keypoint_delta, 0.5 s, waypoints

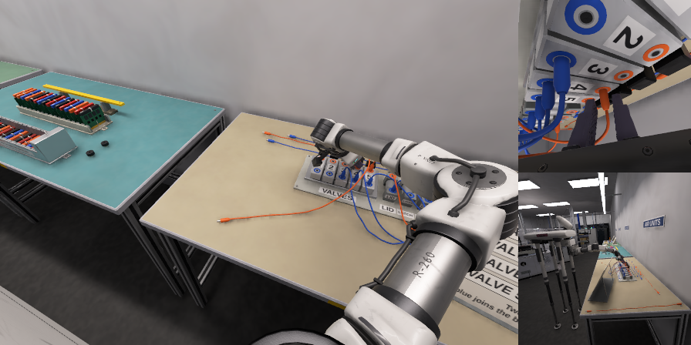R 329 515 595, 66 70 27, -38 0 92, 21. Base. Camera 592, 0 69 73, 100 0 0

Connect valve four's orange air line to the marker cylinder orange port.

R506375479371569446372569446 B500500500
